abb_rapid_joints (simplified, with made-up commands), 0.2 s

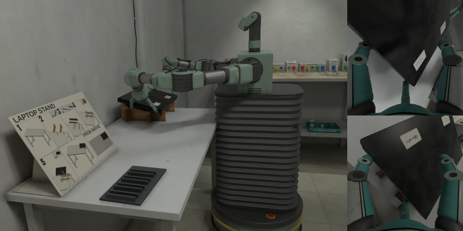R joints 79 37 -65 71 139 -96 24, 610 -144 882, 2 67 -74, 80 43 42, 142, tips 0 -80 147, 71 41 146, -71 41 147. L joints 89 45 -86 70 -77 86 -101, 602 198 880, 4 -70 -72, -11 -72 69, 142, tips 0 82 147, 69 -39 147, -72 -39 147. Torso joints 223. Base. Camera 23 1706 1245, 26 -93 -27, -97 -26 -5
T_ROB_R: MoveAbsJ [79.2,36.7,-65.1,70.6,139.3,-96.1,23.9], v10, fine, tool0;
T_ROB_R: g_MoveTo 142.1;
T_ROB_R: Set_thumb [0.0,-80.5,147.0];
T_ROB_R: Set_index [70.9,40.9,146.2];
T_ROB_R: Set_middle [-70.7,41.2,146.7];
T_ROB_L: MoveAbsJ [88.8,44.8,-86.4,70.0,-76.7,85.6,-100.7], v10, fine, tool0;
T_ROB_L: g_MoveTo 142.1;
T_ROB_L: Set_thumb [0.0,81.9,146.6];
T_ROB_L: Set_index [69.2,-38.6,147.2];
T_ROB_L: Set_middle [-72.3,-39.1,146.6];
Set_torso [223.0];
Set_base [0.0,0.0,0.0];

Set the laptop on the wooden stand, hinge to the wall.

T_ROB_R: MoveAbsJ [81.1,32.8,-63.8,59.3,142.6,-101.0,17.1], v300, fine, tool0;
T_ROB_R: g_MoveTo 131.0;
T_ROB_R: Set_thumb [0.0,-69.8,150.0];
T_ROB_R: Set_index [70.8,40.9,146.3];
T_ROB_R: Set_middle [-33.9,45.0,151.2];
T_ROB_L: MoveAbsJ [89.3,37.6,-85.6,62.1,-76.1,86.1,-104.3], v200, fine, tool0;
T_ROB_L: g_MoveTo 131.6;
T_ROB_L: Set_thumb [0.0,82.0,146.6];
T_ROB_L: Set_index [67.2,-14.2,149.0];
T_ROB_L: Set_middle [-63.7,-20.6,150.8];
Set_base [0.0,0.1,0.0];
